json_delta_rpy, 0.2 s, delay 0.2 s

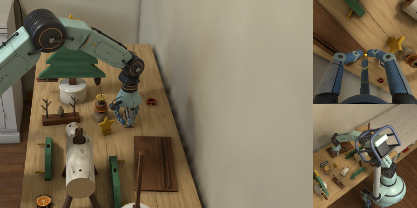R 510 200 117, 1 0 -100, -22 98 0, 12, tips 0 -14 146, 12 7 146, -13 7 146. Base. Camera 312 -1148 1147, 18 80 -57, 98 -16 8

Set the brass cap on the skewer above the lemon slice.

{"arm": {"position": {"x": -16.9, "y": 39.3, "z": 9.7}, "rotation": {"roll": 0.2, "pitch": 0.0, "yaw": -7.9}, "grip": 0.00}}
